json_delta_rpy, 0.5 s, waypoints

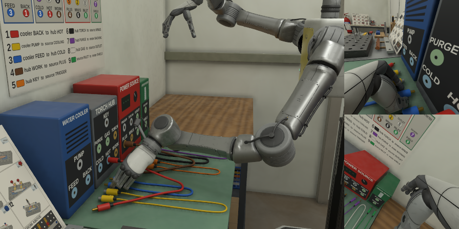R 636 -31 451, 0 0 -100, 100 0 0, 104, tips 9 -10 133, 25 112 135, 7 113 135, -11 113 131. L 724 518 18, 61 -3 -80, -1 -100 3, 10, tips 16 -32 134, 16 -69 135, 7 -47 80, -11 -43 71. Base. Camera 339 1410 507, 21 -94 -27, -97 -22 0

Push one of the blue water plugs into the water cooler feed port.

{"right": {"position": {"x": -0.4, "y": -0.2, "z": 0.3}}, "left": {"position": {"x": 0.2, "y": -0.2, "z": -3.6}, "rotation": {"roll": 0.0, "pitch": -0.1, "yaw": 0.0}, "grip": 0.05, "thumb": {"thumb_x": 1.0, "thumb_y": -4.0, "thumb_z": 0.0}, "index": {"index_x": 1.0, "index_y": 5.1, "index_z": 0.0}, "middle": {"middle_x": -0.1, "middle_y": 0.0, "middle_z": 0.4}, "ring": {"ring_x": 0.5, "ring_y": 0.0, "ring_z": -0.1}}, "base": {"forward": 0.2, "left": 0.0, "turn_left": 0.0}}
